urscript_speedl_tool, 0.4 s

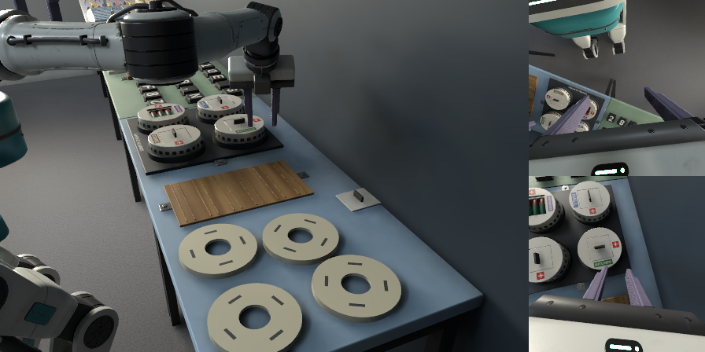R -14 408 949, -2 91 42, 100 0 4, 42. L -525 198 1094, 0 100 0, -81 0 59, 128. Base. Camera 483, -1 51 86, 100 2 0

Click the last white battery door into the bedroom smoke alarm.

speedl(in_tool([-0.125, 0.111, -0.034, -0.30, 0.01, 0.67]), a=5) # right
rq_move(172) # right
speedl(in_tool([0.000, 0.000, 0.000, 0.00, 0.00, 0.00]), a=5) # left
rq_move(0) # left
set_base([0.000, 0.000, 0.000])
